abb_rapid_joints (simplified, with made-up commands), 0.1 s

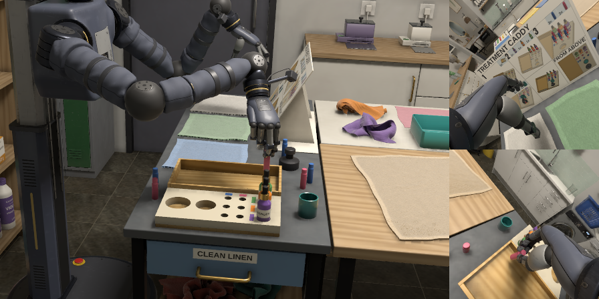R joints 74 36 -68 83 38 -111 102, 631 -297 131, 1 0 -100, 37 -93 0, 5, tips 16 36 124, 24 55 125, 6 58 126, -10 42 56, -22 42 51. L joints 40 28 -2 116 32 -115 15, 531 302 200, 0 0 -100, -100 0 0, 96, tips 15 12 123, 21 -106 124, 4 -106 125, -12 -107 122, -28 -104 102. Torso joints 704. Base. Camera 656 -1675 689, -9 92 -38, 99 11 4
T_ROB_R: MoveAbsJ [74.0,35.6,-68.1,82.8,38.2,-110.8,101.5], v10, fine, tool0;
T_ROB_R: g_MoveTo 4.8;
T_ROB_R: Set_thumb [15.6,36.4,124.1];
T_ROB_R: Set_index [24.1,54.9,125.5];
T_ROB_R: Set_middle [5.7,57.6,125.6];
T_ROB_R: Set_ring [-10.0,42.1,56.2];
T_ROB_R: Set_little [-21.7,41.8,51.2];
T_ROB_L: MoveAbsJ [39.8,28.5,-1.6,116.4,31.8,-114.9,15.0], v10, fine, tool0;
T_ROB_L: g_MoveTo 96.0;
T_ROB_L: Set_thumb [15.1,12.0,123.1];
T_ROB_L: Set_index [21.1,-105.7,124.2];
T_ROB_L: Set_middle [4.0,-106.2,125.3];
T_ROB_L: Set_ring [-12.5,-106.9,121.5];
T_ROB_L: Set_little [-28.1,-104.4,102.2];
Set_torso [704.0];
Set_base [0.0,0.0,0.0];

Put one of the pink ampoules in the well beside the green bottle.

T_ROB_R: MoveAbsJ [72.3,42.7,-67.5,90.5,40.3,-111.2,102.2], v400, fine, tool0;
T_ROB_R: g_MoveTo 0.0;
T_ROB_R: Set_thumb [16.3,47.0,120.9];
T_ROB_R: Set_index [22.8,50.3,124.0];
T_ROB_R: Set_middle [5.4,51.0,123.2];
T_ROB_R: Set_ring [-10.4,41.7,56.7];
T_ROB_R: Set_little [-21.1,40.9,51.9];
T_ROB_L: MoveAbsJ [39.7,28.5,-1.7,116.4,31.8,-114.9,15.1], v10, fine, tool0;
